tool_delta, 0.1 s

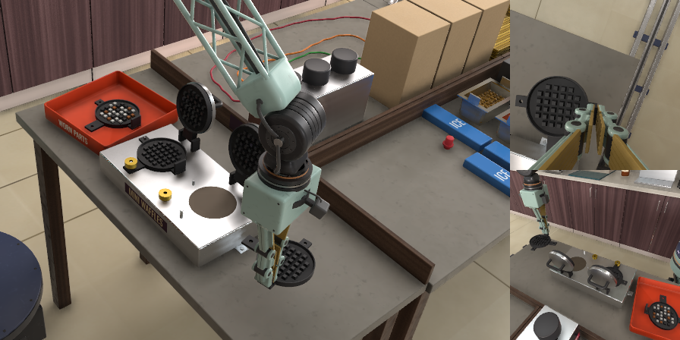R 124 970 882, -1 100 0, -59 -1 -81, 4. Base. Camera 1045, 7 63 77, 99 -10 0

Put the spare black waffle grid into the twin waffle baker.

R490493499501500491496 B500500500
